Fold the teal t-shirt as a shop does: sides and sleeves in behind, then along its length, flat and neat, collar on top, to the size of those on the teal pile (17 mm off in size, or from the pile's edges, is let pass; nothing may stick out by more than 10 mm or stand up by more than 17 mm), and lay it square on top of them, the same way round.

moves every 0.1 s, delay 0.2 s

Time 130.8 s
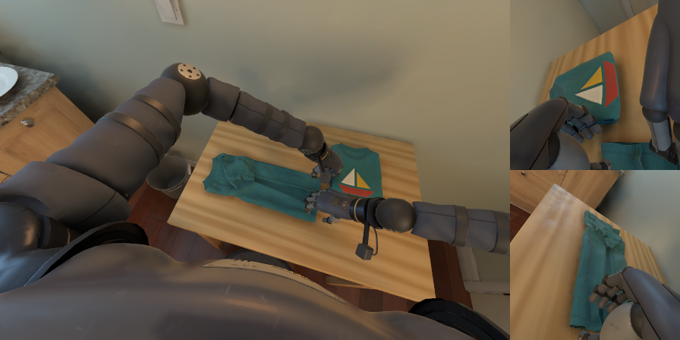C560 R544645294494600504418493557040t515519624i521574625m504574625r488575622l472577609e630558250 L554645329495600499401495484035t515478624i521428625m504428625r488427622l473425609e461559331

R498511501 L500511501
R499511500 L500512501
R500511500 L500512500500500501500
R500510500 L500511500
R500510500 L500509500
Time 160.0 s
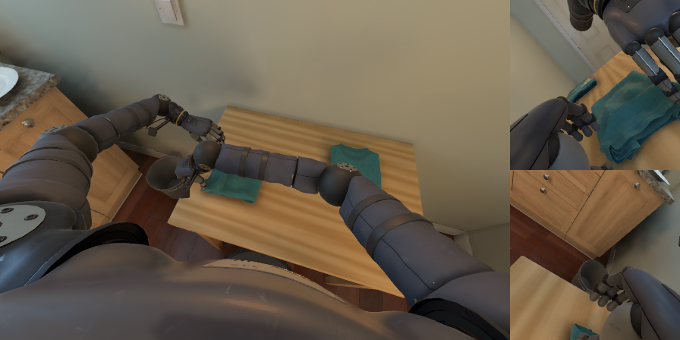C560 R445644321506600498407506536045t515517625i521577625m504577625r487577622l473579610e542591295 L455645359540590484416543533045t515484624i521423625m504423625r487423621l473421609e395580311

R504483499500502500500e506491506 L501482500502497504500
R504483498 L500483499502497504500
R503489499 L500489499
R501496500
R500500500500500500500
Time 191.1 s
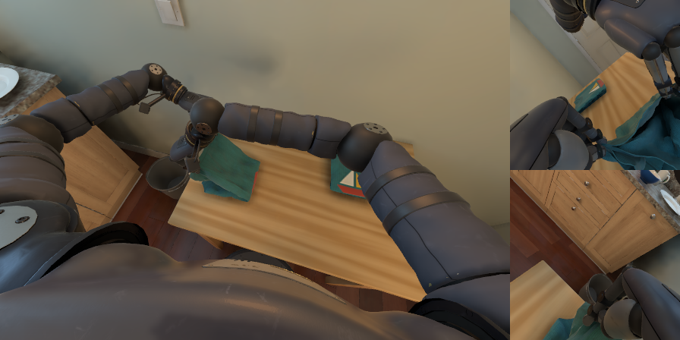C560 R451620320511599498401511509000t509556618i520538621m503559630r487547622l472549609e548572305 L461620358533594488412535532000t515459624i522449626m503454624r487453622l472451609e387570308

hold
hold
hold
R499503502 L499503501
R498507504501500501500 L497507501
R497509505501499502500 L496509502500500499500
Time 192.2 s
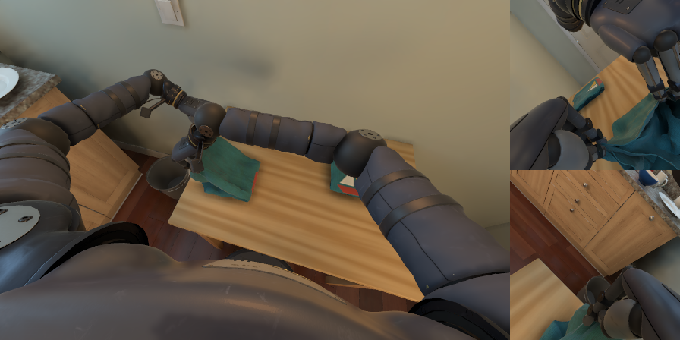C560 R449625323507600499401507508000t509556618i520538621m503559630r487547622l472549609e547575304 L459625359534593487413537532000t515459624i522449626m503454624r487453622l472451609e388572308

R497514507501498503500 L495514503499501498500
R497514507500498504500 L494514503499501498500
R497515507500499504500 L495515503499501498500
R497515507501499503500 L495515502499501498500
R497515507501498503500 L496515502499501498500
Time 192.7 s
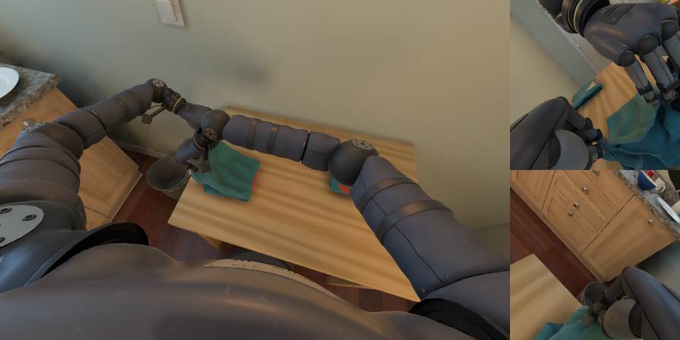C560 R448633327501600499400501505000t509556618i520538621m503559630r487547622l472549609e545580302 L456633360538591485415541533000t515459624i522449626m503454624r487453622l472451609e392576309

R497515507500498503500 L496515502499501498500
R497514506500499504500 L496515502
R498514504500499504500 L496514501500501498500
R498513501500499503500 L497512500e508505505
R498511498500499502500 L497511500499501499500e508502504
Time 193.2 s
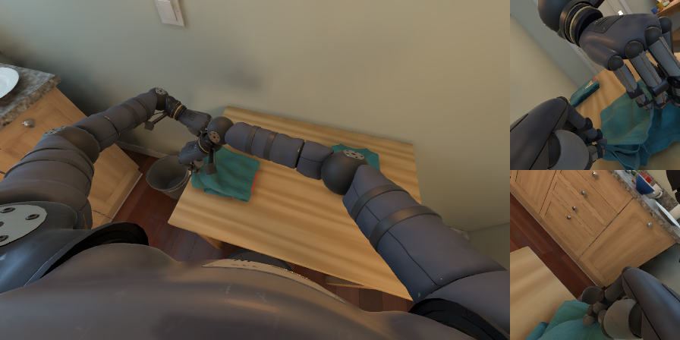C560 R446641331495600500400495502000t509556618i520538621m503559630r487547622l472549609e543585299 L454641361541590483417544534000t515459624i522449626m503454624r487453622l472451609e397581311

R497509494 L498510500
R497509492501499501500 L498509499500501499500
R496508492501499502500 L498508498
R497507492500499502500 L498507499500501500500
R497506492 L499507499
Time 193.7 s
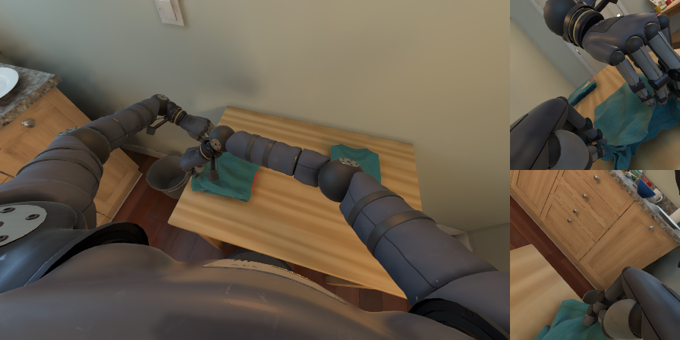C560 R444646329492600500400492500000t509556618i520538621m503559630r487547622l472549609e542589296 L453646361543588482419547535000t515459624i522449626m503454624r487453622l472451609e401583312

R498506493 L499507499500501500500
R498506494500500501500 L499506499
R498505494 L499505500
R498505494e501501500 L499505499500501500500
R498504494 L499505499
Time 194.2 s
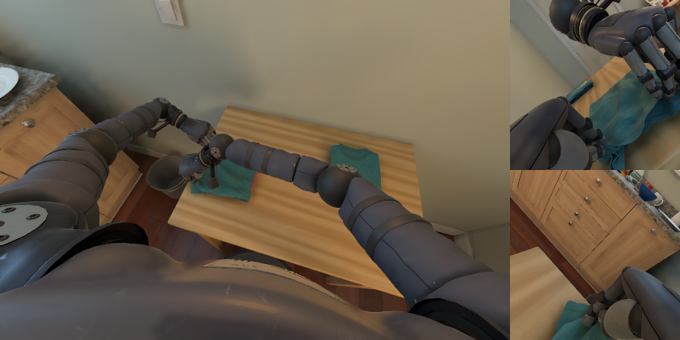C560 R442650325490599500401490499000t509556618i520538621m503559630r487547622l472549609e542592294 L452650361543588481419547536000t515459624i522449626m503454624r487453622l472451609e404585313

R499503496500500501500 L499504499
R499502496 L499503500
R500501497
hold
R500500500
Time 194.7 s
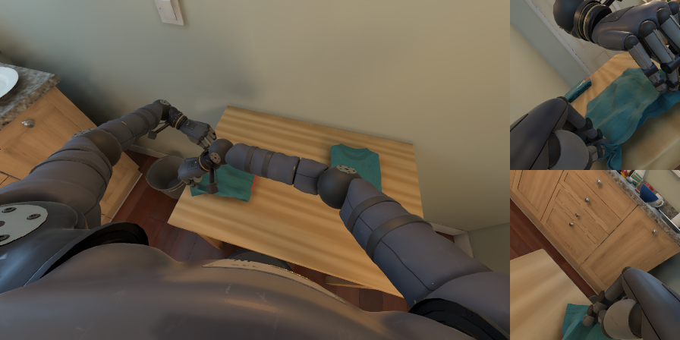C560 R441651322489599500401489499000t509556618i520538621m503559630r487547622l472549609e542593294 L451652360543588481420547537000t515459624i522449626m503454624r487453622l472451609e405586314

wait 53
L501499499
R501495499500500499500 L501495499
R502490499500500498500 L502490499500500501500
R502486499500500498500 L502486499501500502500
R503486499500500497500 L503485499501500503500
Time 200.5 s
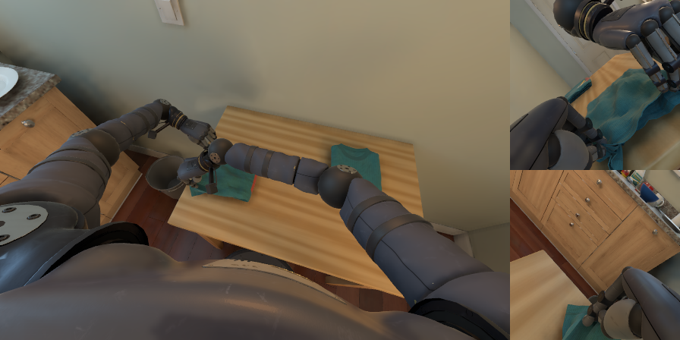C560 R442650322490599500401490499000t509556618i520538621m503559630r487547622l472549609e542592294 L452651360542589481419546537000t515459624i522449626m503454624r487453622l472451609e405585313

R503485499500500497500 L504484499501500502500
R504484498500500497500 L505483499501500502500
R504483498500501497500 L505482498501499503500e487487498
R505482498500501497500 L506482498501499503500
R506482498500500497500 L507482498501500503500
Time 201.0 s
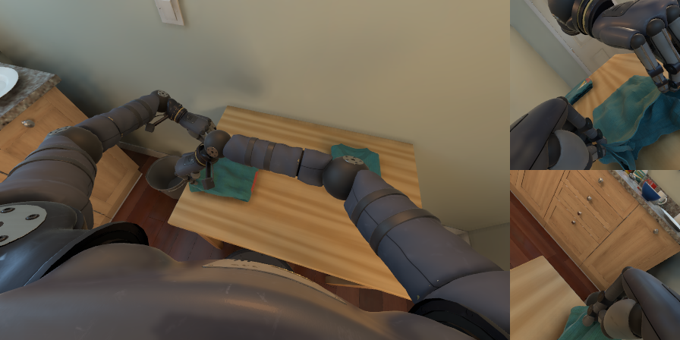C560 R444642322495600500400495500000t509556618i520538621m503559630r487547622l472549609e544588297 L454642360538591483417542538000t515459624i522449626m503454624r487453622l472451609e398581311

R507481498500500497500 L508481498502500503500
R509480498 L509480498502499503500
R511480498499501499500 L510480497501499503500
R512479497 L513478497501500503500
R514478496500501500500e516488506 L514478497502500503500
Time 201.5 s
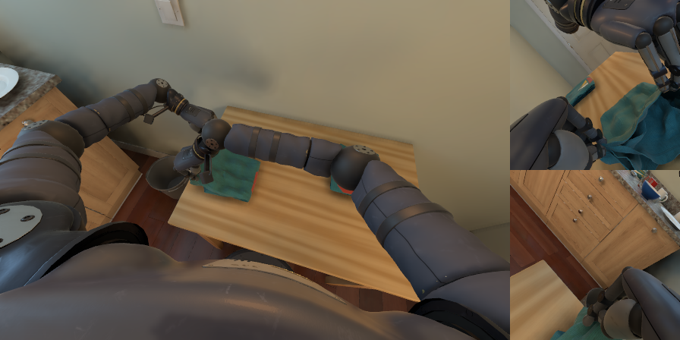C560 R448632321499600500400499501000t509556618i520538620m503559630r487547622l472549609e548583300 L458633359533593486414536538000t515459624i522449626m503454624r487453622l472451609e392576310

R516478496 L516478496502499503500
R517479496500501500500 L518478495501499504500
R518480495 L519479494501499504500e499489504
R520482495 L520481495502499504500e501488506
R522484495500501500500 L521483495502499504500
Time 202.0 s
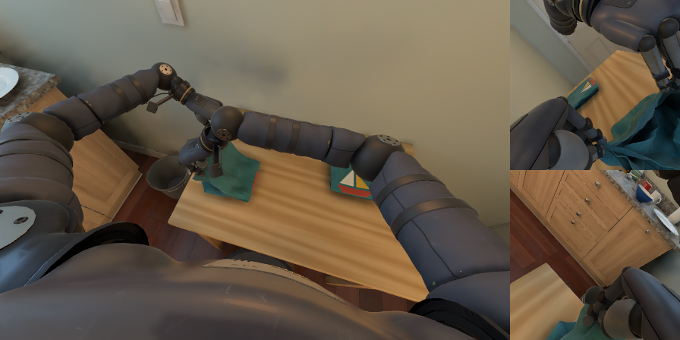C560 R456621319499600500400499503000t509556618i520538620m503559630r487547622l472549609e556578303 L466621357526596489412529538000t515459624i522449626m503454624r487453622l472451609e390571311

R523486495500502501500 L524485494502499504500
R524487494500502502500 L526486493502499504500
R526487494499501503500 L527487493502499505500
R529488493500501503500 L529488493502498505500
R531490493500502503500 L530489492502498505500
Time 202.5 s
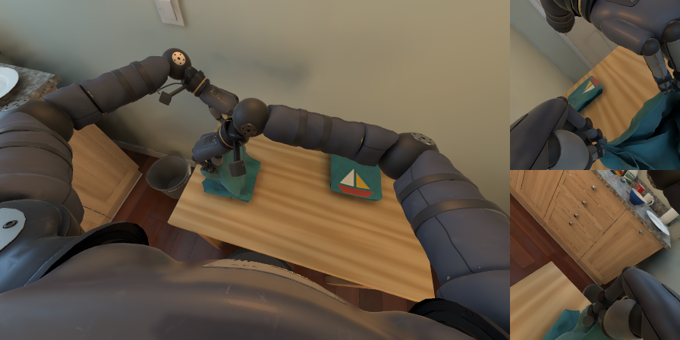C560 R468612316497600501400497505000t509556618i520538620m503559630r487547622l472549609e569575302 L478613354519598493409520537000t515458624i522449626m503454624r487453622l472451609e392566314

R531492492500502503500 L532491492502499505500e517491514
R531494492500502503500 L532493492502499505500
R531497493500501503500 L531496493502498505500
R530500493500501503500e533501480 L531500492502498505500
R530504492500502503500e533501477 L531502492502499505500
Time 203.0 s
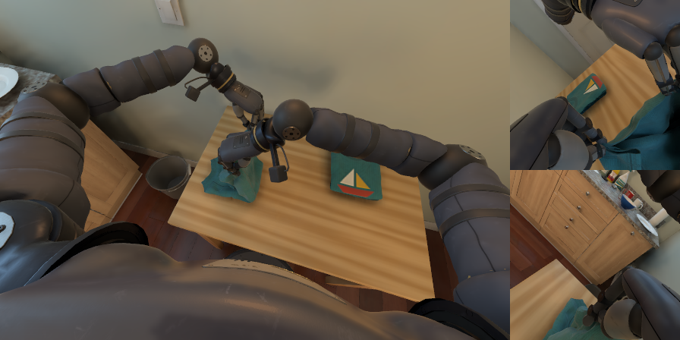C560 R484608312491600501401490508000t509556618i520538620m503559630r487547622l472549609e587575295 L494608350509600497407510535000t515458624i522449626m503454624r487453622l472451609e401562321

R531506492500502504500 L531505492502499505500
R532508493500501504500 L531507493502498505500
R531509493500502504500 L531509492502498505500
R529510493500502504500 L530509493502499505500
R528511493500501504500 L529510493502499505500
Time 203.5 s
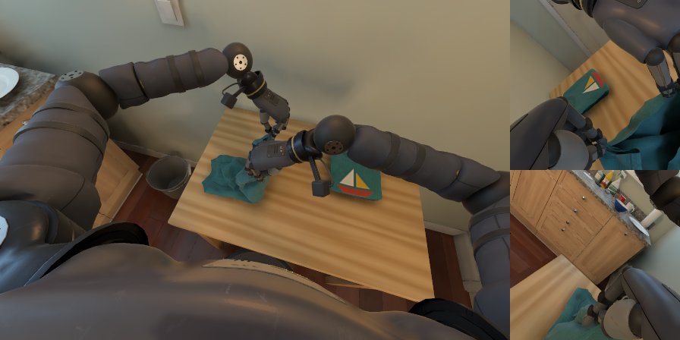C560 R500611308484599502402483511000t509556618i520538620m503559630r487547622l472549609e604577282 L510611346499600500405499532000t515458624i522449626m503454624r487453622l472451609e414561328

R527512494500501504500 L527511493502499504500e528498507
R526513494501502503500 L526513493502499503500
R524514494501502503500 L525514494502499503500
R523516494500501503500 L523516494501498503500
R523519494500501503500 L522518494501498503500
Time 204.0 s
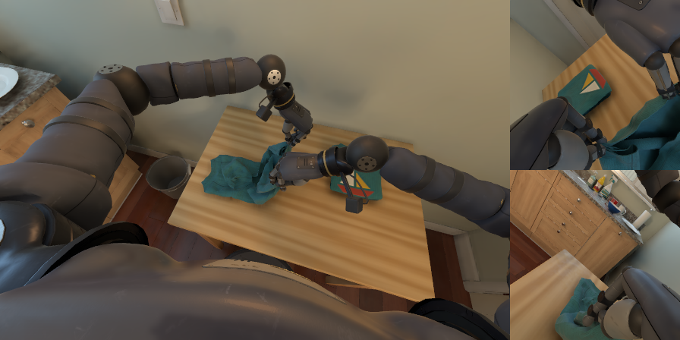C560 R515617305477597504404477514000t509556618i520538620m503559630r487547622l472549609e617578265 L525617343491600503405491530000t515458624i522449626m503454624r487453622l472451609e429561332

R522520495500501503500 L521519495501499502500
R520519495500501503500 L520519495501499502500
R519519495501501503500 L519520495501499503500
R518519496501501502500 L518519495
R517519496500501502500 L517518496501499502500e521504497
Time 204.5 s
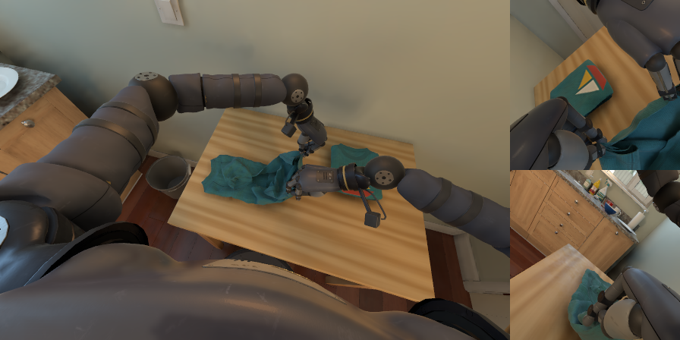C560 R526626302471596504406471516000t509556618i520538620m503559630r487547622l472549609e624578250 L536626340486599504405485528000t515458624i522448626m503454624r487453622l472451609e443565332

R515518496500501503500 L515517497501499502500
R514518497501501503500 L514517497
R513517497501501502500 L513518496501500501500
R512517497500501502500 L512517497501499501500
R511517497500501502500e500502492 L511516497501499501500
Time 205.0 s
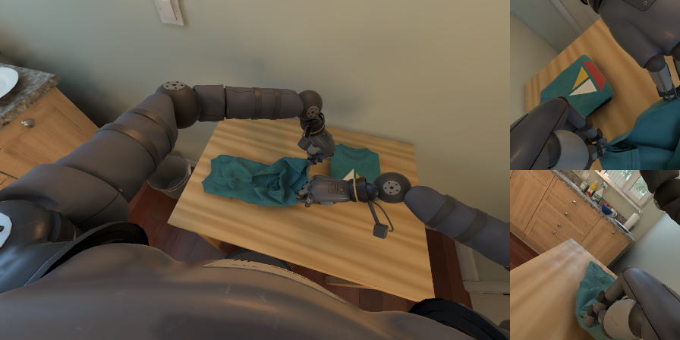C560 R534636300466594506408466517000t509556618i520538620m503559630r487547622l472549609e626579241 L545636338482598505405482526000t515457624i522448626m503454624r487453622l472451609e454568330

R510516497501501502500e500502493 L510516497
R510515498501500502500e499504493 L510515497
R509514498e499504494 L508514498
R507513498500501501500 L507513499500499499500
R506513498 L506513499
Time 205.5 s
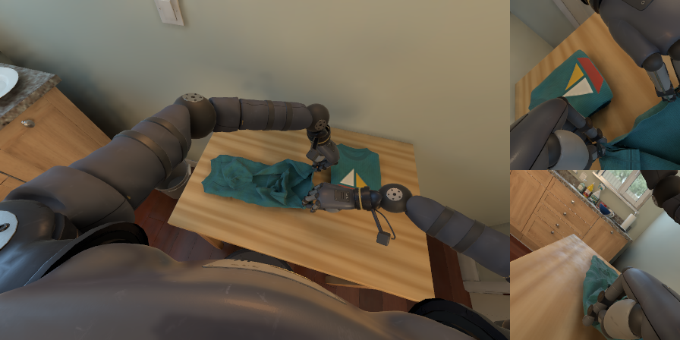C560 R540645299463593507409462518000t509556618i520538620m503559630r487547622l472549609e626581236 L551645337481598505405480526000t515457624i522448626m503454624r487453622l472451609e462573327

R505512498 L505511499500500498500
R505510498 L505510498500500498500
R503506500 L503506499
hold
hold
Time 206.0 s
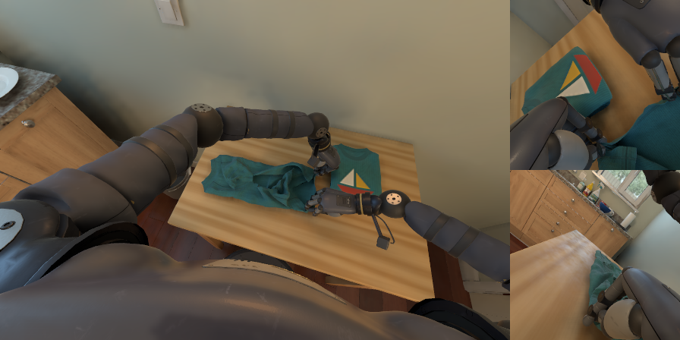C560 R543651298462592508410462519000t509556618i520538620m503559630r487547622l472549609e625583234 L554651336483598505405482525000t515457624i522448626m503454624r487453622l472451609e466577324

hold
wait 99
R501500499t510523486i499491495m502479489r500501500l500501500
R503500499t508506496i500504501m501491494r499509501l498507501
R504500499t506479505i502525506m502506496r499521501l498518501
R503500499t503465506i502533504m503511496r499524500l500524500
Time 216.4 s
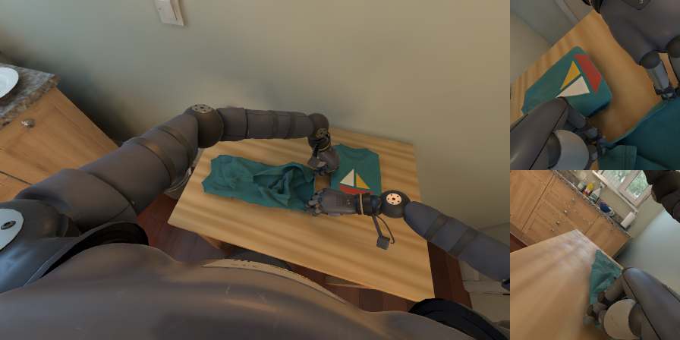C560 R544651298462592508410462519000t508556618i520539621m501559629r487548622l472550609e625583234 L554651336483598505405482525000t515457624i522448626m503454624r487453622l472451609e466578324

R502499499t503462507i501528504m502513497r501515499
R502499500t504473503i500517500m501511499r501509499
R502499500t503491501m500505500l501504499
Ri500504500
R501499499t500502500
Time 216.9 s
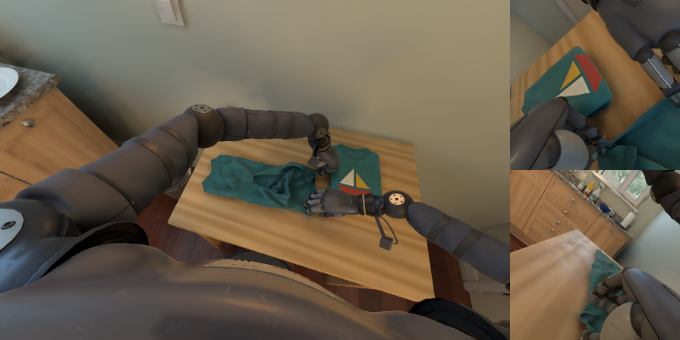C560 R545651297462592508410462519036t513520624i521570625m504573625r487573622l472575610e625583233 L554651336483598505405482525000t515457624i522448626m503454624r487453622l472451609e466578324

hold
R501498500
R500496500501499500500
R500491500502499501500
R500487501503498501500
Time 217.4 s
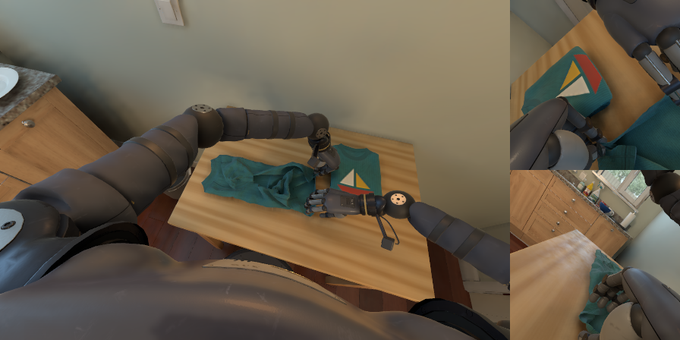C560 R546651297462592508410462518040t515519624i521574625m504574625r487575622l472577609e625582233 L554651336483598505405482525000t515457624i522448626m503454624r487453622l472451609e466578324

R500485501503498501500
R499485502503498501500
R498487502503498501500
R497490503503497501500
R496492504504496500500
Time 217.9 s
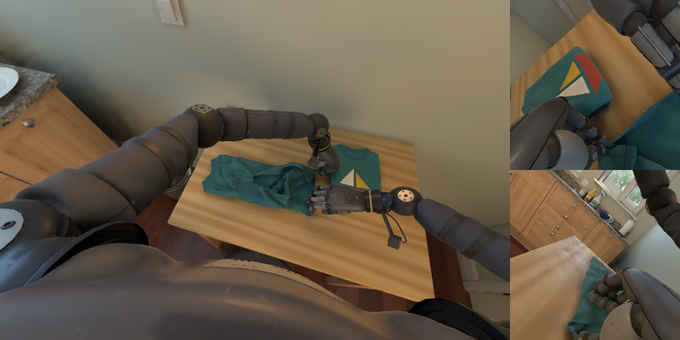C560 R546644298460591511410459513040t515519624i521574625m504574625r487575622l472577609e626580232 L554651336483598505405482525000t515457624i522448626m503454624r487453622l472451609e466578324

R494493506504496500500
R491494509504495501500
R489495511505495501500
R488496511505495500500e496505515
R488497511504496500500
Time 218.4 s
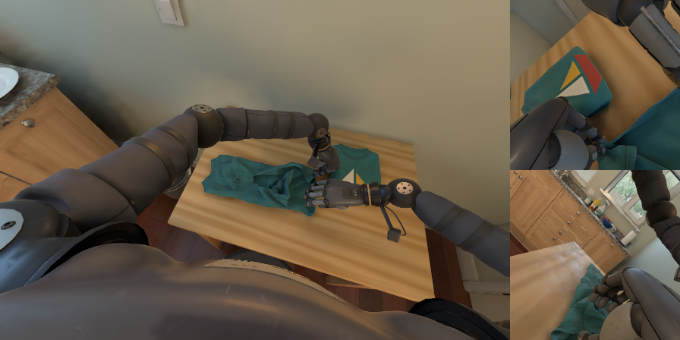C560 R542640301458590515410457503040t515519624i521574625m504574625r487575622l472577609e626581234 L554651336483598505405482525000t515457624i522448626m503454624r487453622l472451609e466578324

R492498508
R496499502501499500500
hold
hold
hold
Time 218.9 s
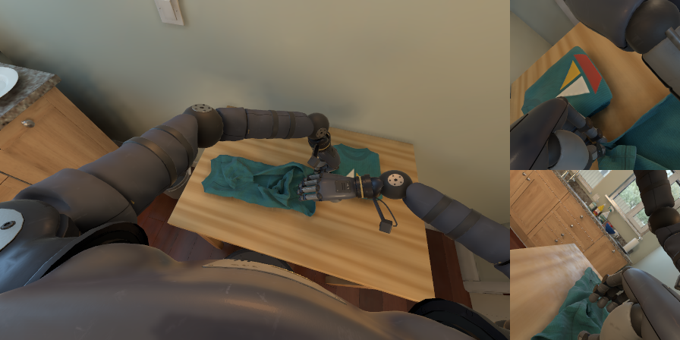C560 R538638305458589517410458496040t515519624i521574625m504574625r487575622l472577609e624583240 L554651336483598505405482525000t515457624i522448626m503454624r487453622l472451609e466577324

hold
R499500500500503500500
R497500500500505500500
R495500500500507500500
R495500500500508501500
R494500500501509501500
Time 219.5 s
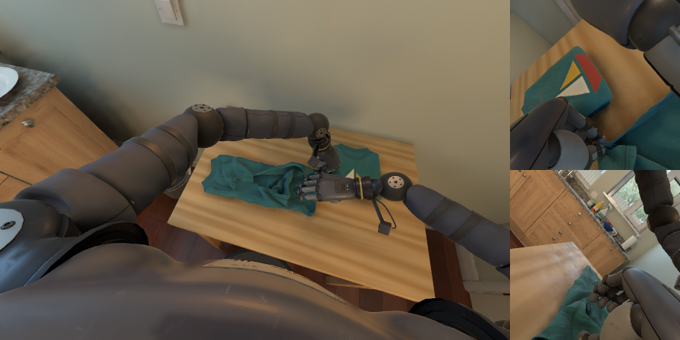C560 R538638305458589519409458500040t515519624i521574625m504574625r487575622l472577609e624583239 L554651336483598505405482525000t515457624i522448626m503454624r487453622l472451609e466577324

R494500500501510500500
R494501499501511499500
R494501500500511500500
R493501501500512500500
R493501501501513500500
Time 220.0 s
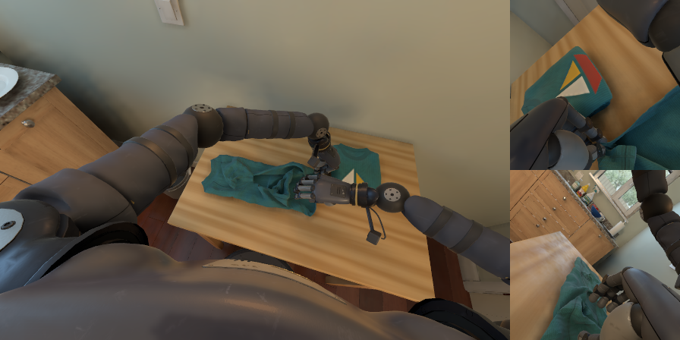C560 R535638306462589526411457513040t515519624i521574625m504574625r487575622l472577609e625582236 L554651336483598505405482525000t515457624i522448626m503454624r487453622l472451609e466577324

R493501500501512500500
R493500499501510500500
R492500500500509501500
R492501500499511501500
R493502501498514501500
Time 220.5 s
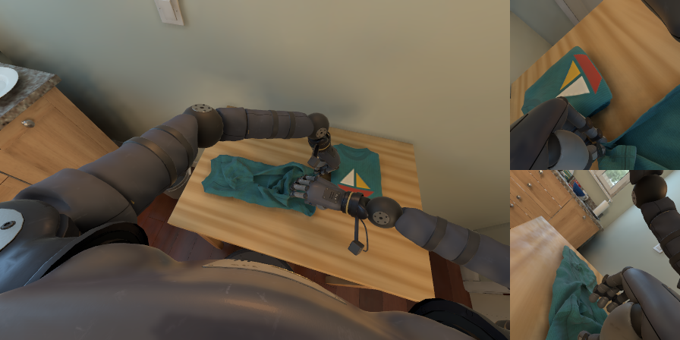C560 R531639306469588535416457533040t515519624i521574625m504574625r487575622l472577609e626581236 L554651336483598505405482525000t515457624i522448626m503454624r487453622l472451609e466577324

R494502503496516501500
R494502504494515501500
R493502504494515501500
R493503504494515501500
R493503503494515502500
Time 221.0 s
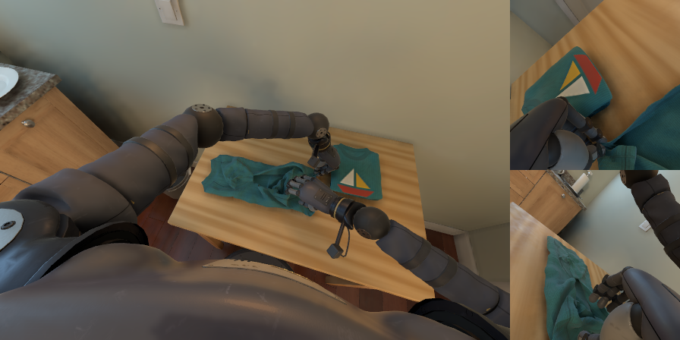C560 R528640307475590536428458555040t515519624i521574625m504574625r487575622l472577609e614599222 L554651336483598505405482525000t515457624i522448626m503454624r487453622l472451609e466577324

R494503503494514502500
R495504503494513502500
R496505504495513501500
R496505503496510500500
R497505502496507499500
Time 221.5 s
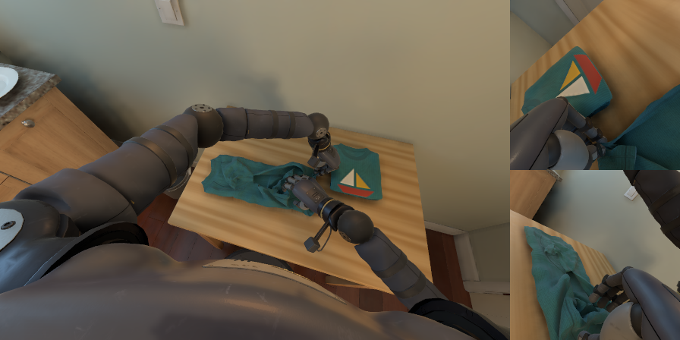C560 R525642309481593531447463577040t515519624i521574625m504574625r487575622l472577609e597613214 L554651336483598505405482525000t515457624i522448626m503454624r487453622l472451609e466577324

R498507503496505498500
R498509503497504498500
R498509503497504499500
R498509502497504499500
R499508502498503499500
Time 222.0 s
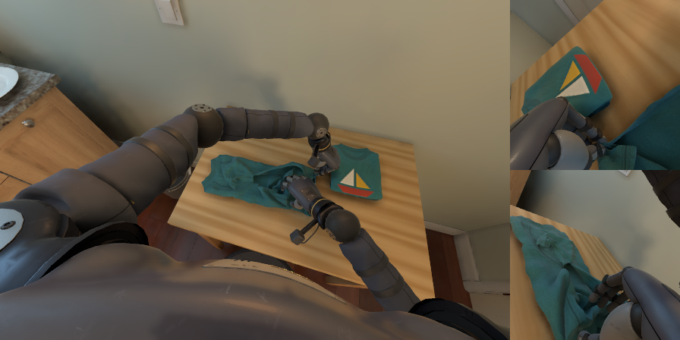C560 R524646310486595527458470586040t515519624i521574625m504574625r487575622l472577609e586619212 L554651336483598505405482525000t515457624i522448626m503454624r487453622l472451609e466577324

R499508501498502498500
R500508502498502499500
R500507502499502499500
hold
hold
